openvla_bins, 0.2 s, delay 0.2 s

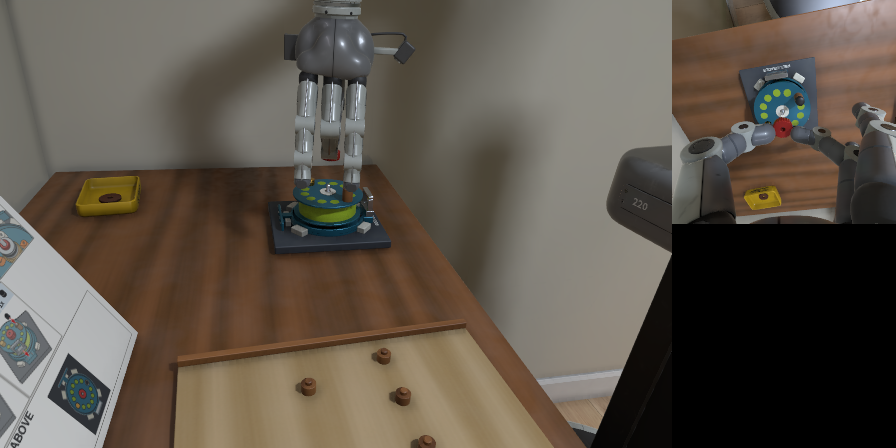R -8 -103 680, -5 89 45, -3 45 -89, 18, tips 0 -23 158, 30 97 175, 0 18 160, -30 102 173. Base. Camera 1143, 5 -89 -46

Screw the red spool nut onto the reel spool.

128 128 128 128 128 128 5 128 128 128 128 128 128 128 128 128 128 127 128 128 128 128
